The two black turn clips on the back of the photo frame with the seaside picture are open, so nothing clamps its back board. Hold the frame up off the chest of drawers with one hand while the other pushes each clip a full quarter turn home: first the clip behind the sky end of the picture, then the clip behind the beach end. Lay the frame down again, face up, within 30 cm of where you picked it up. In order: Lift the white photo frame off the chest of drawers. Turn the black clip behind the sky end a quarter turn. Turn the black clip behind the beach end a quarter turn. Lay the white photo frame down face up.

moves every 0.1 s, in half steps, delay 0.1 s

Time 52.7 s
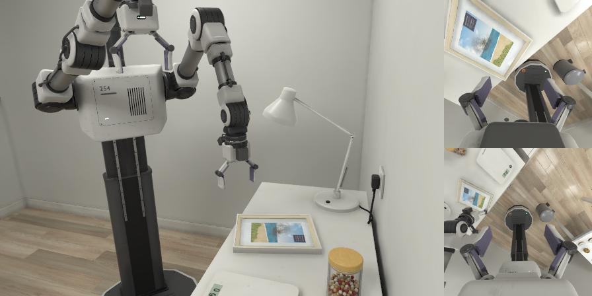C516 R456507429500600500409500457096e404492475 L505597476500600500409500458096e486476516

hold
hold
hold
L497504504500494500500
L499512507501488502500
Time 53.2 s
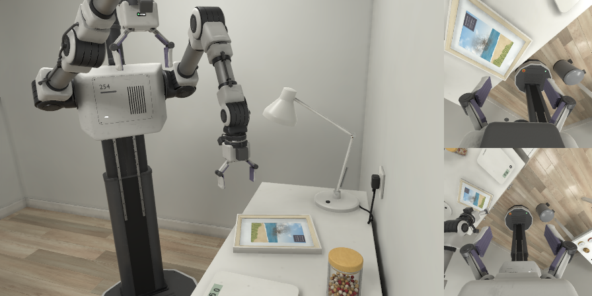C516 R456506429500600500409500457096e404491475 L505597476500600500409500458096e486475515

L499524512501478502500
L500534516502470504500
L500542521503462505500
L501544520503460505500
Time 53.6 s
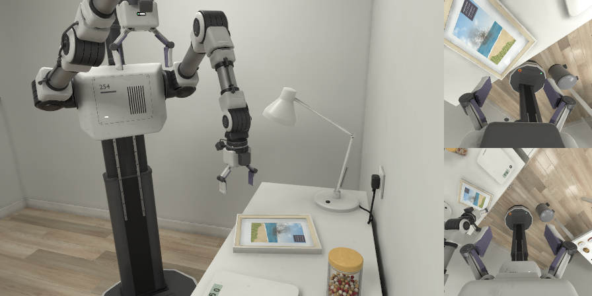C516 R456506429500600500409500457096e404490475 L506602478498600501417499444096e489478514

L501544520505460504500
L500544521504460503500
L500544521502460504500
L500546521502460504500
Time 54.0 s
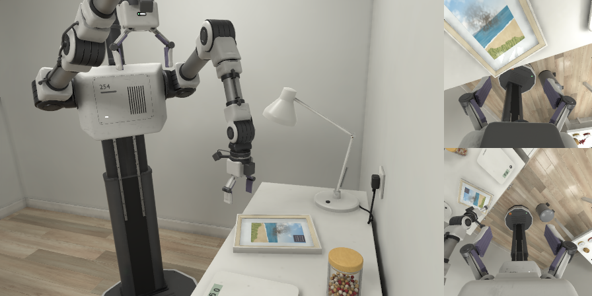C516 R456506429500600500409500457096e404490475 L506611482494600502436498423096e494485513

L501546520503460505500
L501544520505460504500
L501544520504460503500
L501544520504460503500
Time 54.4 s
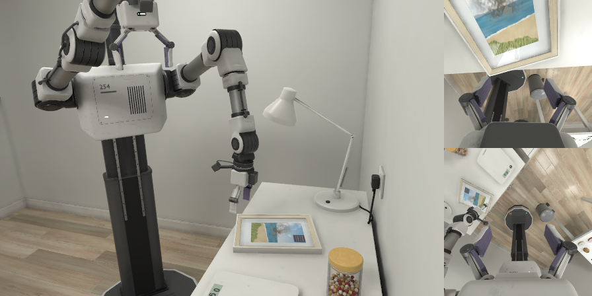C516 R456506429500600500409500457096e404490475 L507621486490599503459498409096e499493512

L504542516502460504500
L507540512502464504500
L506532508504472503500
L505520502503482501500
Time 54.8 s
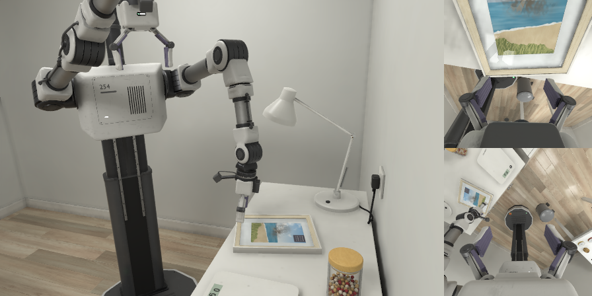C516 R456506429500600500409500457096e404490475 L508630488487599502484500401096e503500512

L502508499500490500500
hold
hold
hold
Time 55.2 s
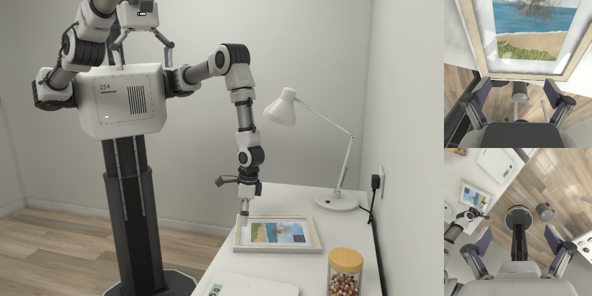C516 R456506429500600500409500457096e404490475 L509632488486599501491500400096e504503512

hold
hold
L496498502
L495496503
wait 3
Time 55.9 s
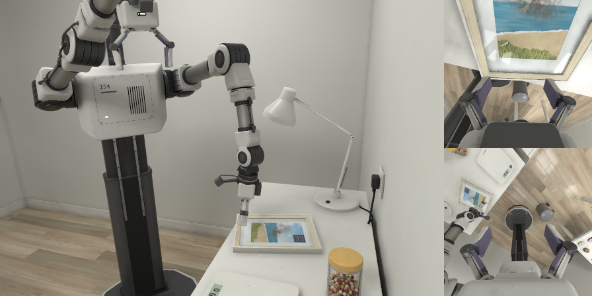C516 R456506429500600500409500457096e404490475 L509632488486599501491500400096e504503512

L498506501
L501518502
L502534504500502500500
L503542505
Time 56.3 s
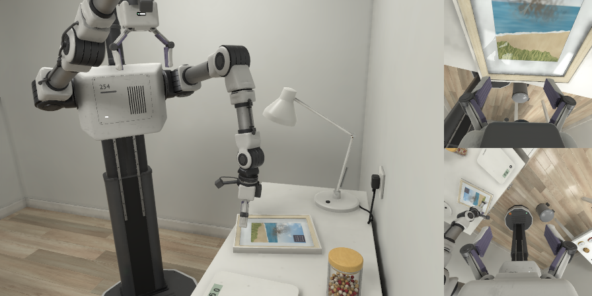C516 R456506429500600500409500457096e404490475 L509634488486599502491500400096e504505512

L498538510500502500500
L493526517500502500500
L488512533501508502500
L486504551503516505500
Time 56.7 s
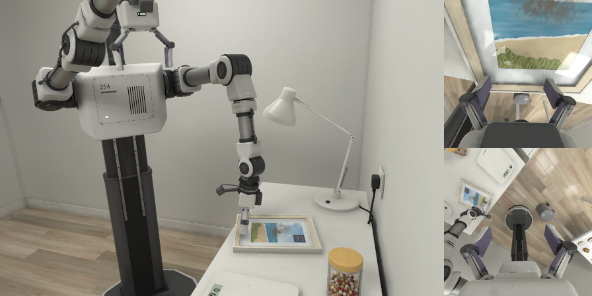C516 R456506429500600500409500457096e404490475 L509641491486599502489501401096e505511511

L486500567503524510500
L488500575504528512500
L491500577505530513500
L490500578507532512500
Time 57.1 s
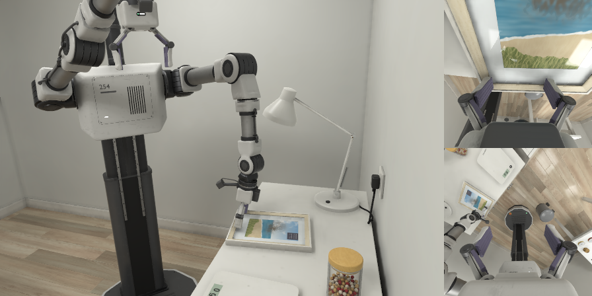C516 R456506429500600500409500457096e404490475 L507641503481598507473501404095e510511514

L490498578507532512500
L489498581507532512500
L491498580507530512500
L490498578507530512500
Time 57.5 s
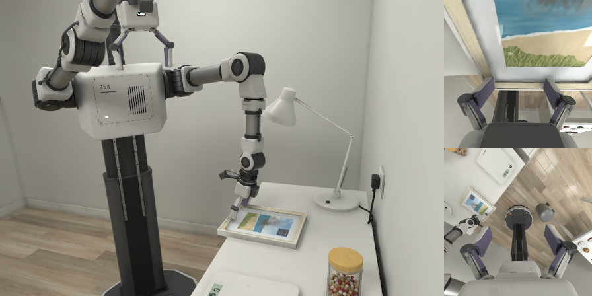C516 R456506429500600500409500457096e404490475 L506641518475596515452501412095e517511520

L491498568506526511500
L493494554505522509500
L495484530505514504500
L496472514504510500500
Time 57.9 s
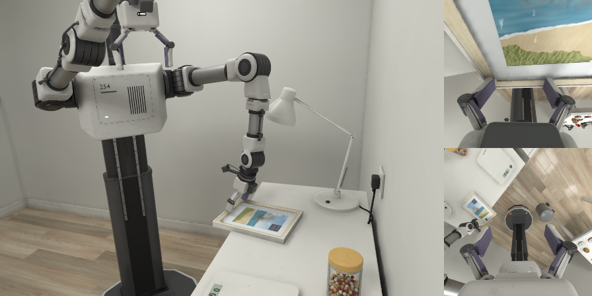C516 R456506429500600500409500457096e404490475 L505640530471593522439500421095e522511526

L495466503504512491500
L493466504506518486500
L489472506509524479500
L487478509510528476500
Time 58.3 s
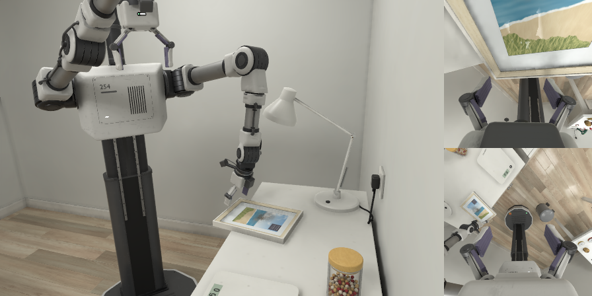C516 R456506429500600500409500457096e404490475 L504634531479594528431506428096e520506525

L486484512508532473500
L488486511508532473460
L490488510507534471460
L490490510505532472460
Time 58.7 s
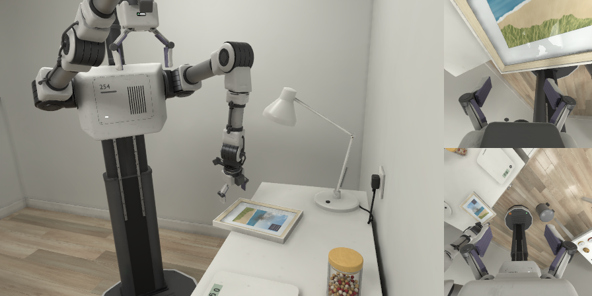C516 R456506429500600500409500457096e404490475 L502632532503593536420523444093e507502515

L490494512505532472464
L493498513505532472500
L495504512503532471500
L495508512500532470500
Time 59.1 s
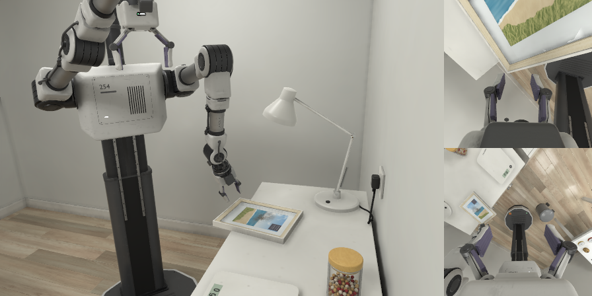C516 R456506429500600500409500457096e404490475 L501631534528589536416541464051e492504505

L496510509498530471500
L497512506496530471500
L497512506496530471500
L497514506493532470500
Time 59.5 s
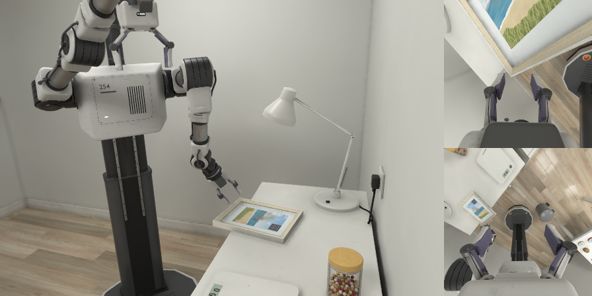C516 R456506429500600500409500457096e404490475 L501633535551582526420556480050e477513498

L496514505493532470500
L495514503494532472500
L495512503494530472500
L496510502494530472500
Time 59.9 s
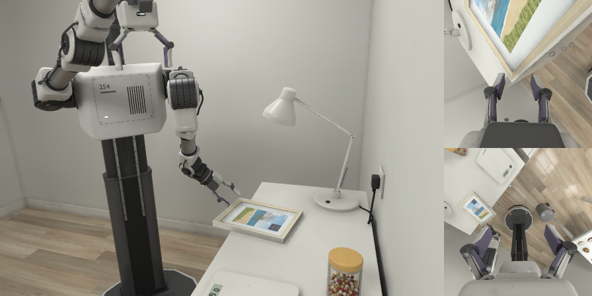C516 R456506429500600500409500457096e404490475 L500636536570571510429571494050e466527494

L496510500493532470500
L495510498493532470500
L492510498493532470500
L490508498495530469500
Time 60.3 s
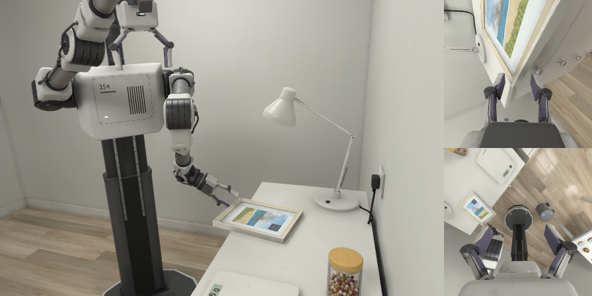C516 R456506429500600500409500457096e404490475 L499638535583556491444583504051e462542495

L487508498495530469500
L487508498493530470500
L486508499493530470500
L484506500492526472500
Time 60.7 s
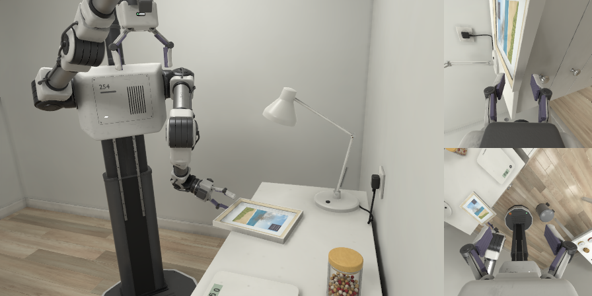C516 R455506429500600500409500457096e404490475 L497640534588538472464593510051e461559500

L485504501495520478500
L489500501496514484500
hold
hold
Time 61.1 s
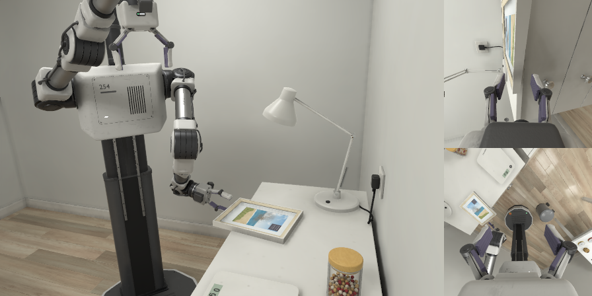C516 R456506429500600500409500457096e404490475 L495641534588524460478597510050e463570505

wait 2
L499500503
hold
L501500502
hold
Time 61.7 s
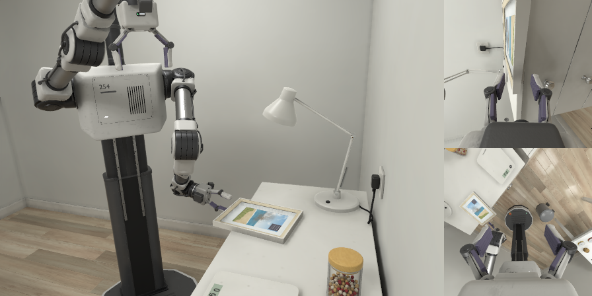C516 R456506429500600500409500457096e404490475 L495641534588524459478597510051e463571506

hold
hold
L500500496499498498500
L502500490497496495500
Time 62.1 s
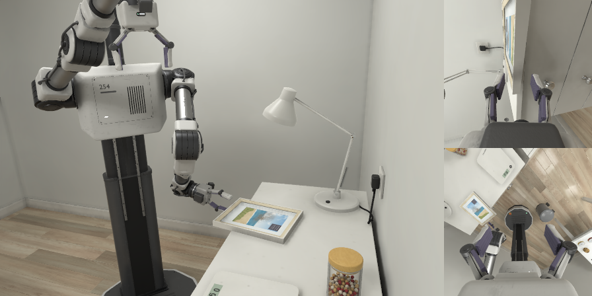C516 R456506429500600500409500457096e404490475 L495641534588524459478597510051e464571506

L507500478497492490500
L509500470497490486500
L511500462496488484500
L511502462494486485500
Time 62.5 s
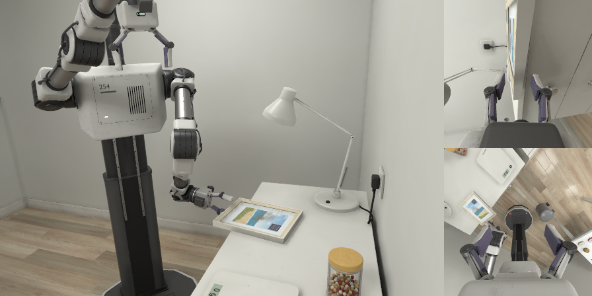C516 R456506429500600500409500457096e404490475 L497642529592517464485599507051e462570505

L511502462494486485500
L512500467494486485500
L509500475496490488500
L505500484498494492500
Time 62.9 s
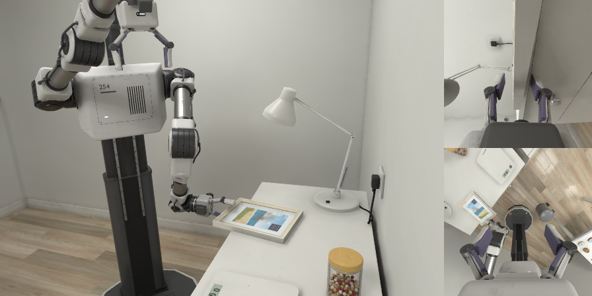C516 R456506429500600500409500457096e404490475 L500642522596505473495600502051e461569505

L501500493
L499498498
hold
L498498501500500500460
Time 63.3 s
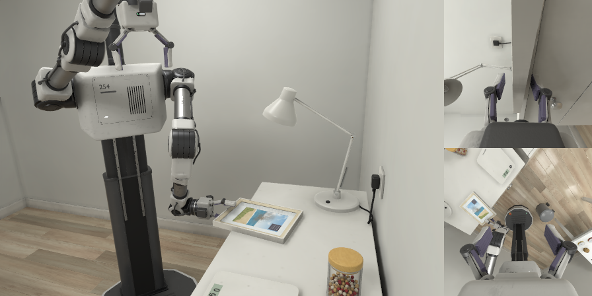C516 R456506429500600500409500457096e404490475 L500642520597503474497600502051e461570505

L498498501500500500460
L498498501500500500460
L499498503500500500472
hold
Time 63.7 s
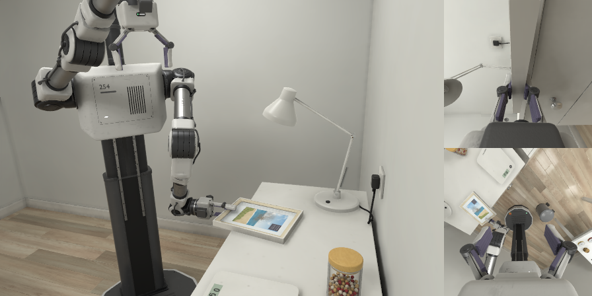C516 R456506429500600500409500457096e404490475 L500642520597503474497600502018e461570505

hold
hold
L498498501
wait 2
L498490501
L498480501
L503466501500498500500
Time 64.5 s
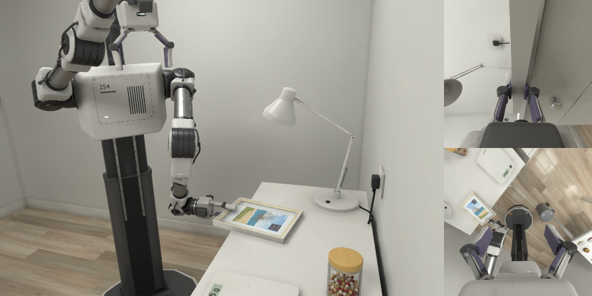C516 R456506429500600500409500457096e404490475 L500642520597504474496600502018e461569504

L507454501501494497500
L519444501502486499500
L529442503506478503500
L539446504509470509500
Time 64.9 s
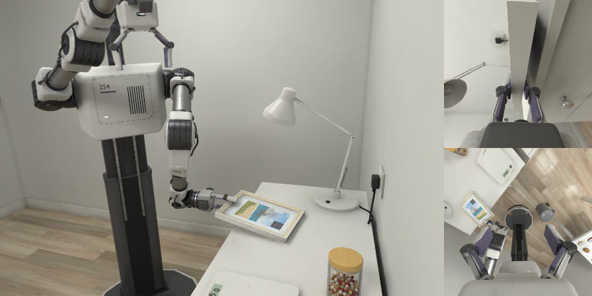C516 R456506429500600500409500457096e404490475 L503633520598506480495600504021e460561500

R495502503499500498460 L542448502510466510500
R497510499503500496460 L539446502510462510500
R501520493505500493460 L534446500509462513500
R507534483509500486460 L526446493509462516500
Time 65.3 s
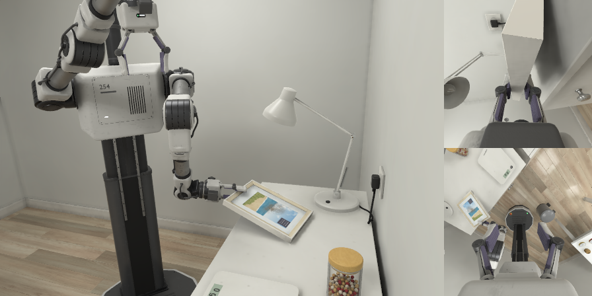C516 R456507428501600501409501457062e404491475 L511623521599515503485598509022e461543495

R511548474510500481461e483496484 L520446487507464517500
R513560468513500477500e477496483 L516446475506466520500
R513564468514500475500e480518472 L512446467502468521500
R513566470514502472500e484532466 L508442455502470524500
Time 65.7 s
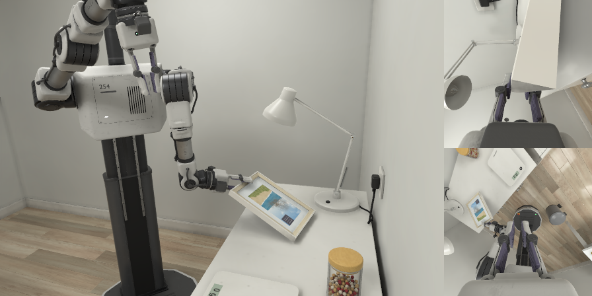C516 R459517422513599509411516458014e401489472 L515614517592528528469594510020e462523494

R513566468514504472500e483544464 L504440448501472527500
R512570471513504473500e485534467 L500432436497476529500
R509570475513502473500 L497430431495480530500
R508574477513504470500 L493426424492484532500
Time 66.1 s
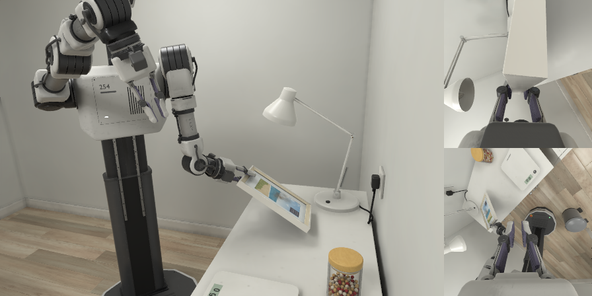C516 R463530415530594518414535462014e398495467 L516602506578545544449586503018e462503496

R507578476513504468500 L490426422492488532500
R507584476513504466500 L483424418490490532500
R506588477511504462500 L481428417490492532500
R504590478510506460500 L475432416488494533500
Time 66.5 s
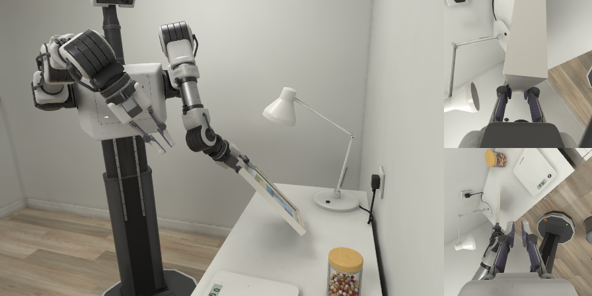C516 R466546410549583526423556468014e394499462 L514588491559564548429570494018e463487502

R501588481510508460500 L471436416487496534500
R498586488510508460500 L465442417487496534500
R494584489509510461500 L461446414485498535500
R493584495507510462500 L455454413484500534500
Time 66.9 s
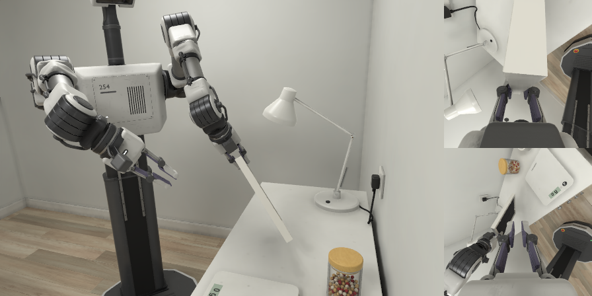C516 R467563405570565529440576476014e389506457 L508577474539580545414549487018e465480506

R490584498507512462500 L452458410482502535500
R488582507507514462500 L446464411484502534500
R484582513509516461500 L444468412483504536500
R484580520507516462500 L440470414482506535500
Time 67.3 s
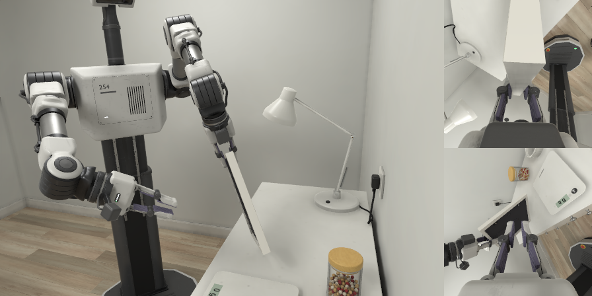C516 R465580405586543526459590485014e386516453 L498569456518592536405525484018e467482505

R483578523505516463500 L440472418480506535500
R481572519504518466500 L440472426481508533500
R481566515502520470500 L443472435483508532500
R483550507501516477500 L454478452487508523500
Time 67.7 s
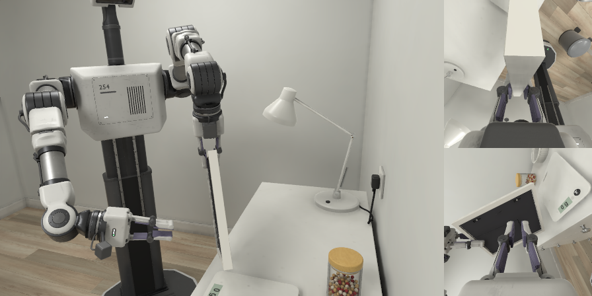C516 R462595407597520516481598492014e383528451 L487564440497597525401500487018e468490502

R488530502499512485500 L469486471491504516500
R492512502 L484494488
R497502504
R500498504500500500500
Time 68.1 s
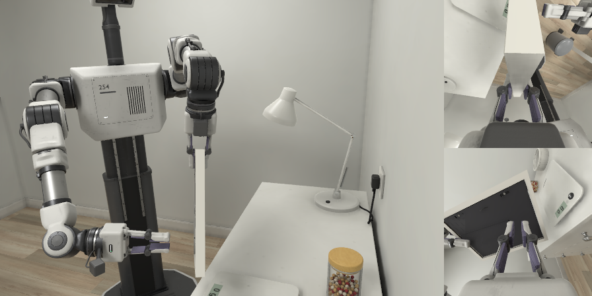C516 R460601407599511509489599493014e382536451 L481562433488597521401489490018e469497499

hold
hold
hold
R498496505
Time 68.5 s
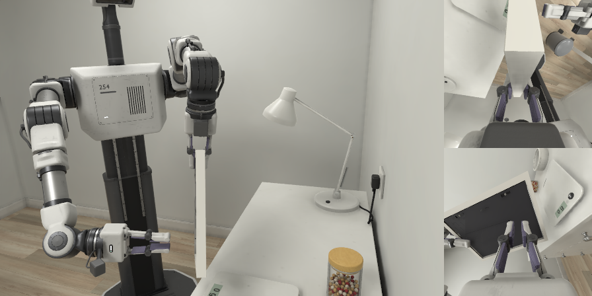C516 R460602407599511509489599493014e382537451 L481563434488597521401490490018e469497499

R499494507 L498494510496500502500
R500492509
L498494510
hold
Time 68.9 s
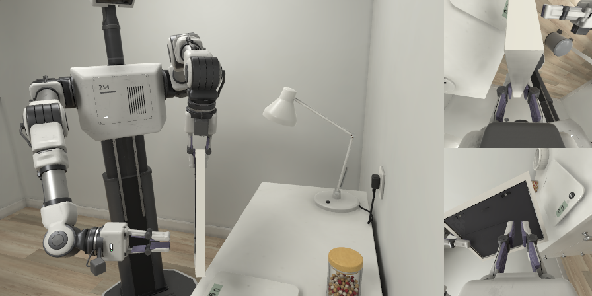C516 R460601408599511509489599493014e382536451 L481562434487597520401489490018e469495500

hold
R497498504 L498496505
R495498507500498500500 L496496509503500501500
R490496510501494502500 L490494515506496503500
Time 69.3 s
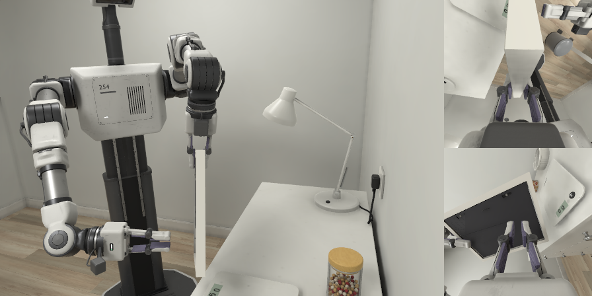C516 R460601408599511509489599493014e382536451 L481563434487597520401489490018e469495500

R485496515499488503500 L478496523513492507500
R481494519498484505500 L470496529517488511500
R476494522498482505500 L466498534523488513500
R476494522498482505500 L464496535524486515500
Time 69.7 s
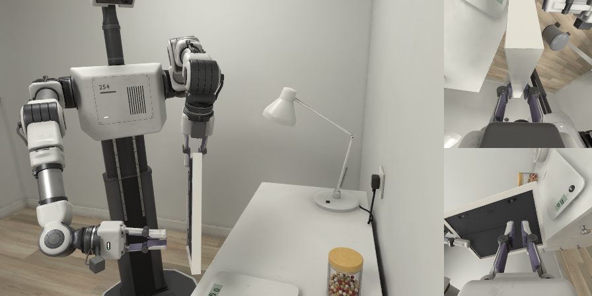C516 R457601410598514517487599492014e381535450 L477562438480594529403485483018e469498499

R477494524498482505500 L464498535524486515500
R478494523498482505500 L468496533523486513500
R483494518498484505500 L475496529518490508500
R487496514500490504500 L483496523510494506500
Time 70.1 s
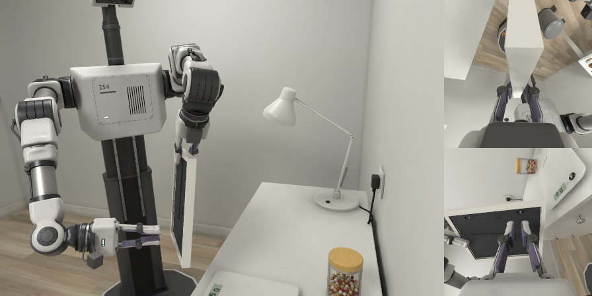C516 R453600414594518528485598490014e379533449 L471563443469585542406481471018e470503498

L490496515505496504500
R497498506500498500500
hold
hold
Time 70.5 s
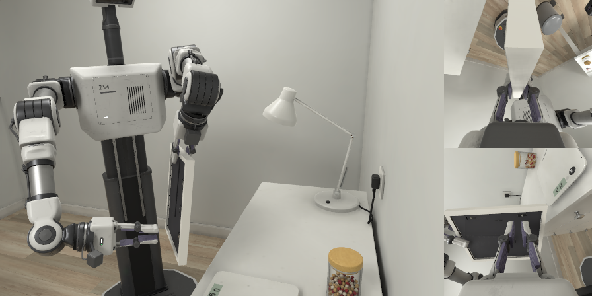C516 R452600415593519532484598489014e378533449 L469562445467583544407480468018e470504497

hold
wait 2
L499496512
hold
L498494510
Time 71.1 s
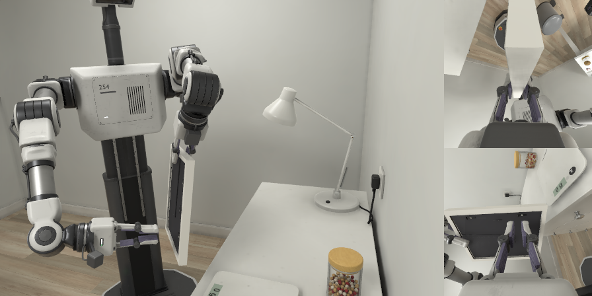C516 R452600415593519532484598489014e378533449 L469563445467583544407480468018e470503498

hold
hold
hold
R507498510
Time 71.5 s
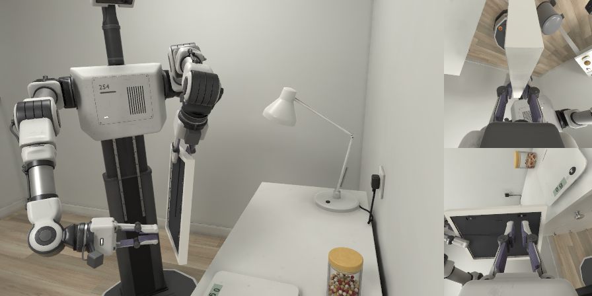C516 R452600415593519532484598489014e378533449 L469562445467583544407480468018e469502498

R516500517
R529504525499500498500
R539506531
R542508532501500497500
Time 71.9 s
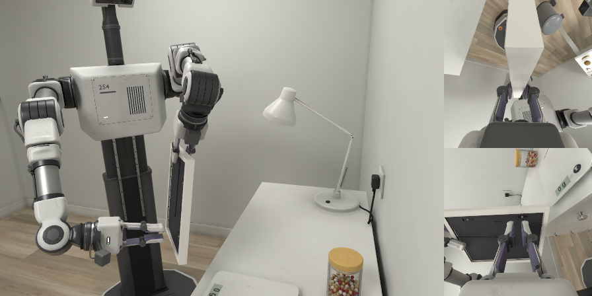C516 R456601417593518532485598489014e380533450 L469562445467583544407480468018e469502498

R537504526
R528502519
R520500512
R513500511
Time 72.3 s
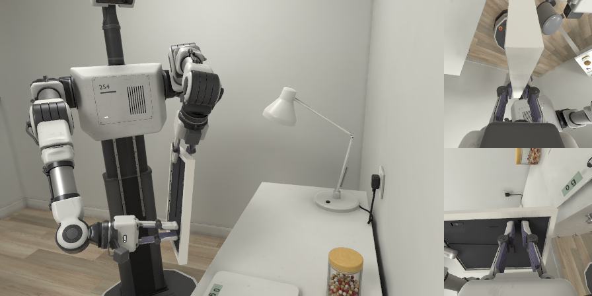C516 R463602421593517532486598489014e385535452 L469562445467583544407480468018e469502498

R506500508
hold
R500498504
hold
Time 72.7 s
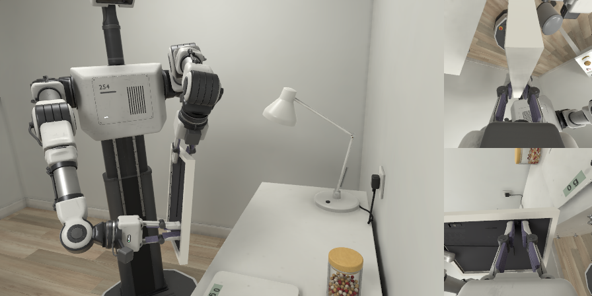C516 R464603422593517532486598489014e386536453 L469563445467583544407480468018e469502498

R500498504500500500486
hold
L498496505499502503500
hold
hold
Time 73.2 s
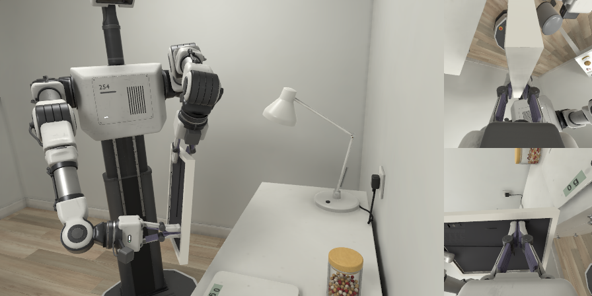C516 R465603422593517532486598489001e386536453 L469562445467583545407480468018e469503498

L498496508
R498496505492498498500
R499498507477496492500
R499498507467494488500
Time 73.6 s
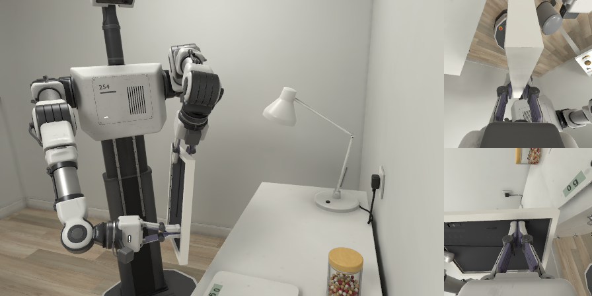C516 R464603422593517532486598488000e386536453 L469562445467583545407480469018e469503498

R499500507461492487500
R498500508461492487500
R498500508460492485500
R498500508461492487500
